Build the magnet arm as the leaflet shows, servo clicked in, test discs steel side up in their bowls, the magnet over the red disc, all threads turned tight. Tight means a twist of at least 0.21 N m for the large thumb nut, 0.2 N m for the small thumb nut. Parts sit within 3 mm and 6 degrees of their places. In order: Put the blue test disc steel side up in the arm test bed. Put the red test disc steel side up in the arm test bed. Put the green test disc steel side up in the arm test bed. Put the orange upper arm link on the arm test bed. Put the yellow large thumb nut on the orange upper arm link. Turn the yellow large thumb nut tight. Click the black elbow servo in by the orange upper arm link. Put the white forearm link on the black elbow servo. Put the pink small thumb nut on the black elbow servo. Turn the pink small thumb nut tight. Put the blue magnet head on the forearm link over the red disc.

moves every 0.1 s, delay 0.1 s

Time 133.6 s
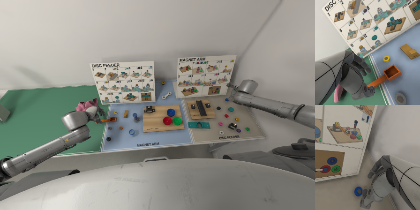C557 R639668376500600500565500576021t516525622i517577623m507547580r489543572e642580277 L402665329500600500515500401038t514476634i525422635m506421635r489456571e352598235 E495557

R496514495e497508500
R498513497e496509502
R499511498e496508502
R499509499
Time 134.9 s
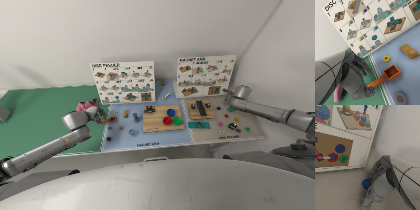C557 R637676374500600500565500576022t515524622i517577624m507547580r489543572e640585277 L402665329500600500515500401038t514476634i525422635m506421635r489456571e352598235 E495557

R500501499 L499499499
R500502499
hold
R499502499i499501500
hold
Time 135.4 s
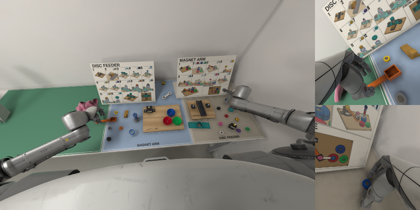C557 R637676374500600500565500576021t515524623i517577624m507547580r489543572e640585277 L402665329500600500515500401038t514476634i525422635m506421635r489456571e352598235 E495557

hold
Rt500502499i500498500
Rt501506500i501495500
hold
Rt501505500i501495500
Rt501505500i500496501
Rt501505500i500496501
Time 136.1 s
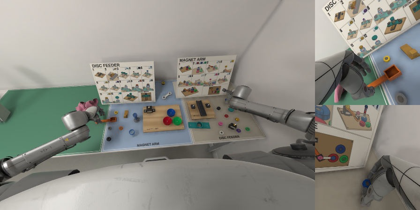C557 R637676374500600500565500576014t516530622i518573623m507547580r489543572e640586277 L402665329500600500515500401038t514476634i525422635m506421635r489456571e352598235 E495557

Rt501505500i500496500
Rt500501499i500498499
Rt500504498i501496498m500500498r500500498
Rt500505498i501494498m500500496r500500497
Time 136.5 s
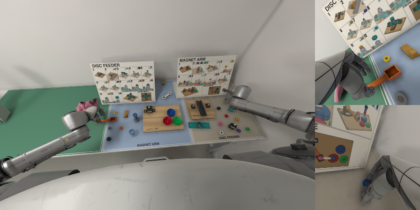C557 R637676374500600500565500576010t517533623i518571624m507547580r489543572e640585277 L402665329500600500515500401038t514476634i525422635m506421635r489456571e352598235 E495557

Rt500505499r500500497
Rt500505499m500500497r500500497
Rt500505499m500500497r500500497
R500501498t500505499m500500497r500500497
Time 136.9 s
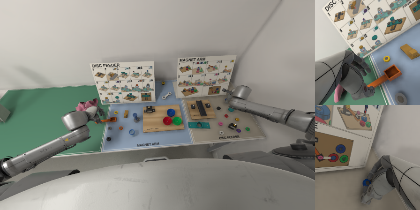C557 R637676374500600500565500576009t517533622i518570623m507547576r489543568e640586277 L402665329500600500515500401038t514476634i525422635m506421635r489456571e352598235 E495557

Rt500505499m500500497r500500497
R500500498t500505499m500500497r500501497
R500496498
R499491499t500505499m500500497r500501497
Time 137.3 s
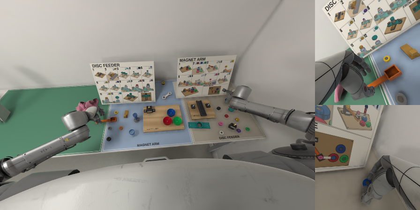C557 R637676374500600500565500576009t517533622i518570623m507547572r489544564e640585277 L402665329500600500515500401038t514476634i525422635m506421635r489456571e352598235 E495557

R499486499
R497483498
R489481496500499500500t500505498m500501498r500501499
R482479495500498500500
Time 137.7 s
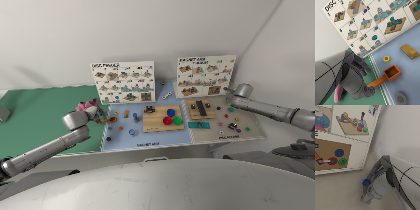C557 R636671374500600500565500576009t517533622i518570623m507547569r489545561e641582276 L402665329500600500515500401038t514476634i525422635m506421635r489456571e352598235 E495557

R472479492500498500500e504488500
R463479490500497500500e503490501
R456480487500497500500e501494502
R451481486499497501500
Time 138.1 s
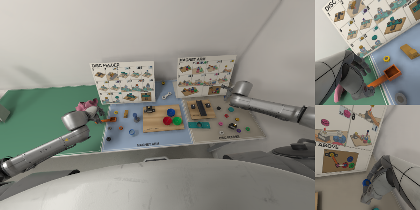C557 R625662371500600501562499578010t517533622i518570623m507548568r489546561e643577275 L402665329500600500515500401038t514476634i525422635m506421635r489456571e352598235 E495557

R448485486499497501500
R447489486499497500500
R446493485499496500500
R446496485500496500500e487519515
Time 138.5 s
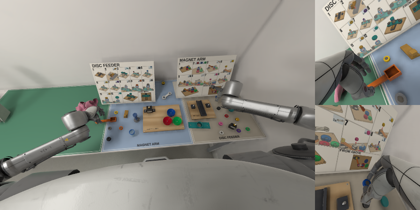C557 R603656365500600500559500581010t517533622i518570623m507548568r489546561e642579277 L402665329500600500515500401038t514476634i525422635m506421635r489456571e352598235 E495557

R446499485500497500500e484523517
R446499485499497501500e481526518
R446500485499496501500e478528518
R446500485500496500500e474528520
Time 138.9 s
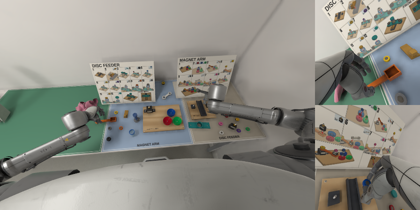C557 R579655358500600500555500584010t517533622i518570623m507548568r489546561e636589284 L402665329500600500515500401038t514476634i525422635m506421635r489456571e352598235 E495557

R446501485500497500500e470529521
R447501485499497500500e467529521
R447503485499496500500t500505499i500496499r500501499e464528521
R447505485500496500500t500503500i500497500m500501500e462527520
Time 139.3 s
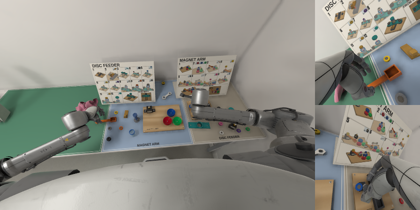C557 R556655352500600500550500586004t518537621i519566622m507548568r489546561e623602292 L402665329500600500515500401038t514476634i525422635m506421635r489456571e352598235 E495557

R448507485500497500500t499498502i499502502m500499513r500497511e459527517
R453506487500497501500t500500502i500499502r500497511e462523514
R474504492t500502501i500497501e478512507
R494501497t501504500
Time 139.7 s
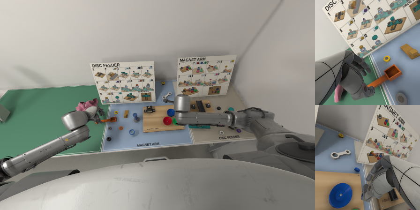C557 R533658346500600501546499589002t518538622i518566623m507547577r489543569e607613299 L402665329500600500515500401038t514476634i525422635m506421635r489456571e352598235 E495557

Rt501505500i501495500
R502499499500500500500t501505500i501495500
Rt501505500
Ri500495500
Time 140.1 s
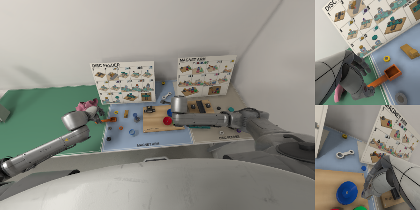C557 R531658346500600500545500589000t518543622i519560624m507547580r489544571e605614300 L402665329500600500515500401038t514476634i525422635m506421635r489456571e352598235 E495557

R500500500500499500500t500501499i500499499
R503500505500493500500t499496500i499503500 L499496498
R506500511500487500500t498488500i499512500 L497493497
R508501515500484501500t497482501i498517500 L497495497
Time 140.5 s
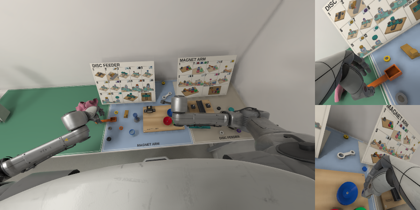C557 R532658347500600500541499591000t519544622i519559624m507547581r489544571e606613300 L402665329500600500515500401038t514476634i525422635m506421635r489456571e352597235 E495557

R508501516500482501500t497484500i498515500 L497498497
R508500515501481501500i499508499e521475502
R508500515501481501500
R508501515500482501500
